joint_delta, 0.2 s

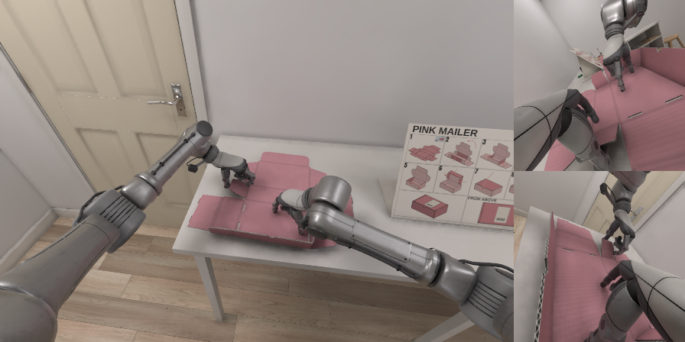R joints 41 33 -59 106 36 -60 26, 604 -20 16, 2 0 -100, 67 74 2, 66, tips 9 -6 133, 16 104 136, 7 47 70, -11 45 62. L joints 49 26 -26 58 89 -77 -64, 722 146 24, -5 -24 -97, -15 96 -23, 23, tips 15 -23 122, 17 -77 123, 7 -47 81, -11 -44 71. Torso joints 789. Base. Camera 133 12 644, 74 10 -67, 13 -99 0

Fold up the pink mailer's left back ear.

R490495493481497512496485t501508502i500497501m500501500r500500500 L523499452551453499593499t500499500i500500499m499500500r500500500 T498 B500500500
